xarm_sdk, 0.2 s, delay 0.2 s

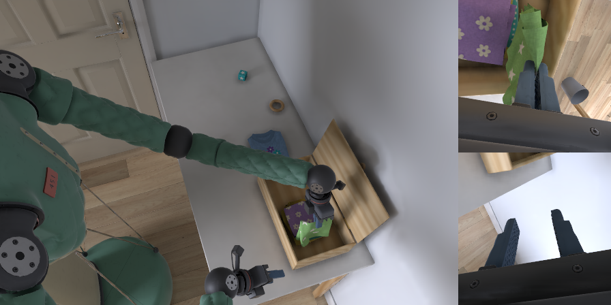R 642 -345 1028, 77 1 -64, 64 0 77, 40. L 855 -212 959, 1 -34 -94, 0 -94 34, 3. Base. Camera 451 -537 2155, 14 49 -86, 96 -29 -1
right.set_servo_cartesian([642.0, -345.4, 1027.6, 129.9, -0.4, 90.2])
right.set_gripper_position(313)
left.set_servo_cartesian([855.2, -211.9, 959.0, 160.0, -0.3, 0.2])
left.set_gripper_position(23)
base.move(0.0, 0.0, 0.0)

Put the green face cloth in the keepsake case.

right.set_servo_cartesian([642.2, -345.5, 1027.3, 129.8, -0.4, 90.2])
left.set_servo_cartesian([856.6, -207.9, 945.9, 159.4, -0.1, 0.2])
left.set_gripper_position(42)
